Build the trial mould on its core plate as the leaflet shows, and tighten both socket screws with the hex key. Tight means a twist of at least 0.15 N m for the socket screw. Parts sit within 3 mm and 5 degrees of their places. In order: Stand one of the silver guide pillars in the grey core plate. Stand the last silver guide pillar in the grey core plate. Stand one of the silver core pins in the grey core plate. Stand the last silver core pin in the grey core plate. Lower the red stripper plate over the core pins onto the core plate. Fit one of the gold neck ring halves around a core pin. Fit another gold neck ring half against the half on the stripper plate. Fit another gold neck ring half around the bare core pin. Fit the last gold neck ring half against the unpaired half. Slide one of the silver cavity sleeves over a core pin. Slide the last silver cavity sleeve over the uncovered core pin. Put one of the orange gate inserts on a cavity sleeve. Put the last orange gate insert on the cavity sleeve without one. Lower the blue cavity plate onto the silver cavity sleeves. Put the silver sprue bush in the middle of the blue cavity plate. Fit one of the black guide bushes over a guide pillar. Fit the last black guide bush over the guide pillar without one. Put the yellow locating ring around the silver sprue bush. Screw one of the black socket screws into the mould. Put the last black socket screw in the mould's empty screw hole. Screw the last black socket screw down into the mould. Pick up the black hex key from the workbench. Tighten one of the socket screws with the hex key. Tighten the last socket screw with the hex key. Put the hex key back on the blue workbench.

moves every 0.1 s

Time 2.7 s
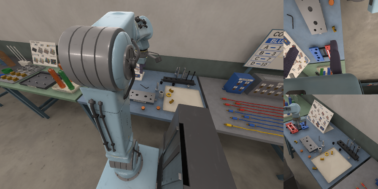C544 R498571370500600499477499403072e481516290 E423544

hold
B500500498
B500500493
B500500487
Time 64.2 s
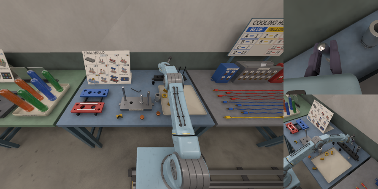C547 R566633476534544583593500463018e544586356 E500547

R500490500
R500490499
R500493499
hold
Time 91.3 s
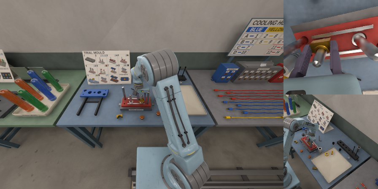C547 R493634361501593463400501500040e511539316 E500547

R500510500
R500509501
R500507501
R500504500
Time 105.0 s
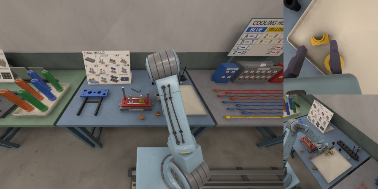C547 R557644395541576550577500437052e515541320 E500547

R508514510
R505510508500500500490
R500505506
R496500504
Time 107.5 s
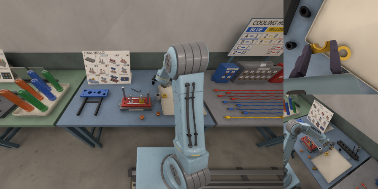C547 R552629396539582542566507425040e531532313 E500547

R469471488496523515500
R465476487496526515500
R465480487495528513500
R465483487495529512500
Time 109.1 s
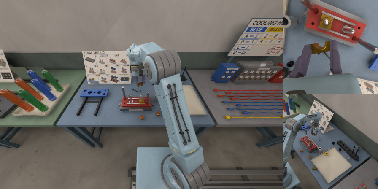C547 R490607372508590457412486454040e513541320 E500547

R465501487487528490500
R467503488487526489500
R471509489488522490500
R480525493491514493500e481519508
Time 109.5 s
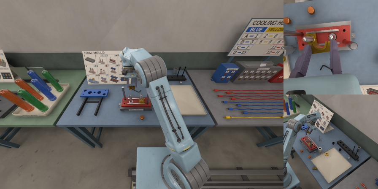C547 R475609367501579439400497494040e505549325 E500547

R491536497496507497500
R496540499
R500534500500500499500
R501519500
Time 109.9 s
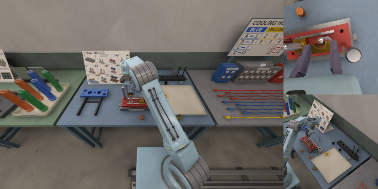C547 R473625366500576436400499500040e500556327 E500547

hold
hold
hold
R499505500500501500500
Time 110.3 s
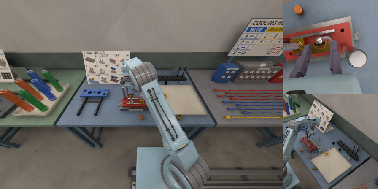C547 R473626366500577436400500500040e499556328 E500547

R499511500501501500500
R499514500
R500513499
R500513499
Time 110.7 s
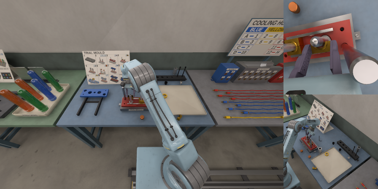C547 R473632366499577436400500501040e498558328 E500547

R500513500
R500511500
R500508500
R500506499
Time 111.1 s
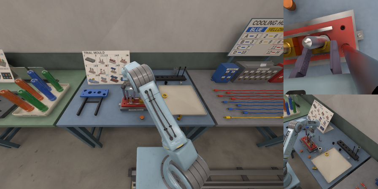C547 R473636366499577436400500501040e497560329 E500547

R500505500
R500502500
hold
hold
R500500500500500500500
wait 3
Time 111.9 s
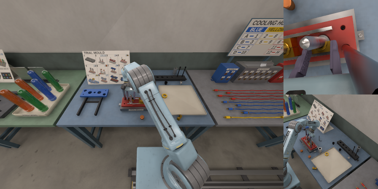C547 R473637366500577436400500501040e497560329 E500547

R500500500500500500515
R500500500500500500509
hold
hold
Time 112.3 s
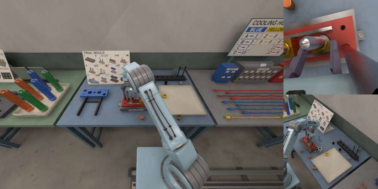C547 R473637366500577436400500501049e497560329 E500547

R499500500
R498500500
R497494500
R498479500
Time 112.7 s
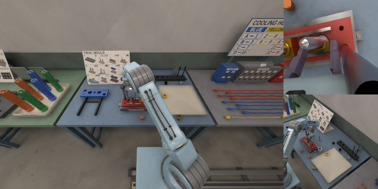C547 R472635366500577436400500501049e497560329 E500547

R499464500
R500454500
R500453500
R500452500
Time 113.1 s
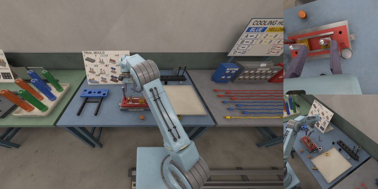C547 R472616366500577437400500501049e501553326 E500547

R505456498501501499500
R515468494503503498500
R529480489506506496500
R543490484509509494500
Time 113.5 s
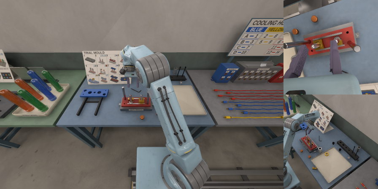C547 R481603362499582442400505508049e507543319 E500547

R554496480512511493485e518462458
R556501479512511493500
R557505479512512493500
R558507480513513493500
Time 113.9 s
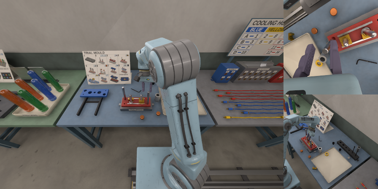C547 R506604353499591458404511527034e516528301 E500547

R558509479513513494500
R556512480513513495500
R557515480513514495500
R556518480513513496500
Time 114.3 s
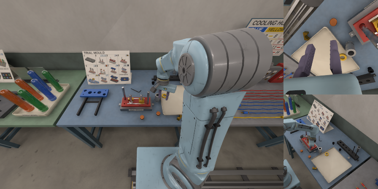C547 R530610344499597477413510548034e529519286 E500547

R555522481512513497500
R553528481512513497500
R548534483511512498500
R541541485509510499500
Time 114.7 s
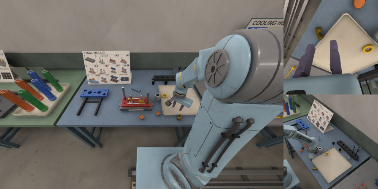C547 R552624335499600494424503564034e538517279 E500547

R532545490507508499500
R519542494504505499500
R509533497502502499500
R504517500
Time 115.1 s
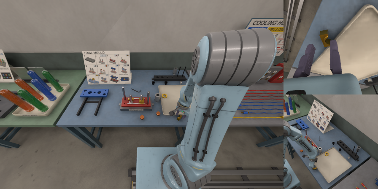C547 R560640332499600500428500569034e537520292 E500547

R501505500
hold
hold
hold
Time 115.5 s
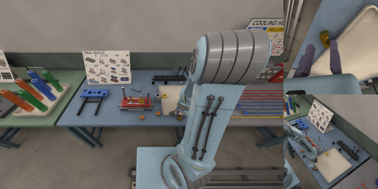C547 R560640333500600500428500569034e537521293 E500547

R501512500500499499500
R501524500500498499500
R501525501
R501520499500500500488
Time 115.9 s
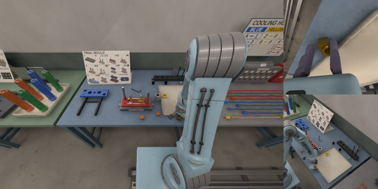C547 R560649333500600500427500568034e538524302 E500547

R502513498
R503506497
R503501497
R501500499
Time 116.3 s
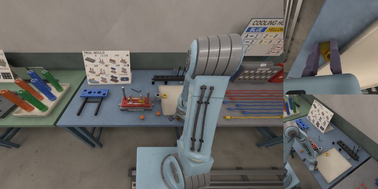C547 R561651332500600500427500568022e540526305 E500547

hold
R500500500500500500478
hold
hold
hold
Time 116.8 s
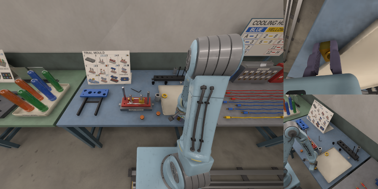C547 R561651332500600500427500568020e540526305 E500547

hold
hold
hold
hold
R497488500
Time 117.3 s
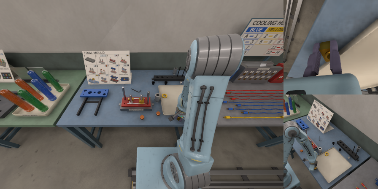C547 R561651331500600499427501568019e540526305 E500547

R491477501500501500500
R476474502501504500500
R461476504500508500500e489488467
R450481504500510500500e490491473
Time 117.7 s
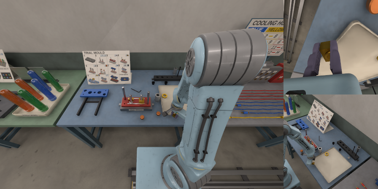C547 R548640333501600500433500574019e534521292 E500547

R445486505500511501500e485496481
R441492505500511501500e482500488
R440495505500511501500
R438498506500512501500
